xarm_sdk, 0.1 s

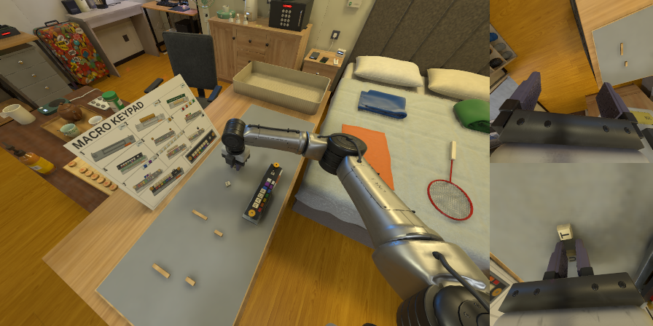R 574 -197 25, 0 0 -100, -86 -52 0, 17. L 351 407 337, 0 0 -100, 0 -100 0, 94. Base. Head -30 54. Camera 223 -36 571, 51 -29 -81, -50 -87 0
right.set_servo_cartesian([574.1, -197.4, 25.4, -179.9, -0.2, -58.9])
right.set_gripper_position(155)
left.set_servo_cartesian([351.3, 407.3, 337.5, -180.0, 0.0, 0.1])
left.set_gripper_position(850)
base.move(0.0, 0.0, 0.0)
head.move(-29.7, 54.3)

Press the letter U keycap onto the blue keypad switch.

right.set_servo_cartesian([574.1, -197.5, 25.5, -179.9, -0.2, -58.9])
right.set_gripper_position(0)
base.move(-0.1, 0.1, 0.0)
head.move(-29.5, 54.3)
